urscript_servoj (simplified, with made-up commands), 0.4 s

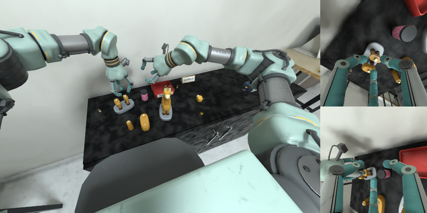R joints 89 51 -82 117 -127 60 7, 573 -126 181, 58 51 -64, -38 -52 -76, 51, tips 0 -34 146, 29 17 146, -29 17 147. L joints 107 7 -113 68 -92 93 -76, 570 19 109, -3 -1 -100, -23 -97 2, 36, tips 0 26 147, 22 -13 146, -23 -13 146. Torso joints 275. Base. Camera 99 -27 505, 60 -21 -78, -33 -95 0
right: servoj([1.5544, 0.8962, -1.4298, 2.0415, -2.2246, 1.0550, 0.1250])
right: rq_move(163)
right: set_thumb([0.000, -0.034, 0.146])
right: set_index([0.029, 0.017, 0.146])
right: set_middle([-0.029, 0.017, 0.147])
left: servoj([1.8660, 0.1212, -1.9755, 1.1949, -1.6088, 1.6213, -1.3235])
left: rq_move(191)
left: set_thumb([0.000, 0.026, 0.147])
left: set_index([0.022, -0.013, 0.146])
left: set_middle([-0.023, -0.013, 0.146])
set_torso([0.275])
set_base([0.000, 0.000, 0.0000])

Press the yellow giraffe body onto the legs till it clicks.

right: rq_move(162)
right: set_index([0.029, 0.017, 0.147])
right: set_middle([-0.029, 0.017, 0.146])
left: servoj([1.8708, 0.1533, -1.9537, 1.2796, -1.6173, 1.5819, -1.1903])
left: rq_move(157)
left: set_thumb([0.000, 0.039, 0.147])
left: set_index([0.034, -0.020, 0.146])
left: set_middle([-0.034, -0.020, 0.146])
set_base([0.000, 0.000, 0.0001])
